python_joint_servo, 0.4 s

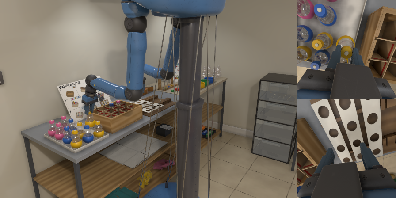R joints 10 12 87 0 -99 0, 505 -292 151, 0 0 -100, -17 -98 0, 68. L joints 4 -1 103 1 -87 -4, 486 243 161, 25 0 -97, 0 -100 0, 29. Torso joints 845. Base. Camera -754 1197 740, 58 -75 -32, -79 -61 -3
right.servo_j([0.177, 0.210, 1.516, -0.001, -1.724, -0.002])
right.gripper.move(0.068)
left.servo_j([0.076, -0.015, 1.799, 0.015, -1.527, -0.076])
left.gripper.move(0.029)
torso.move(0.845)
base.move(0.000, 0.000, 0.000)

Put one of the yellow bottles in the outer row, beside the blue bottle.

right.servo_j([0.177, 0.210, 1.514, -0.001, -1.723, -0.003])
left.servo_j([-0.067, 0.079, 1.907, -0.021, -1.731, 0.059])
left.gripper.move(0.027)
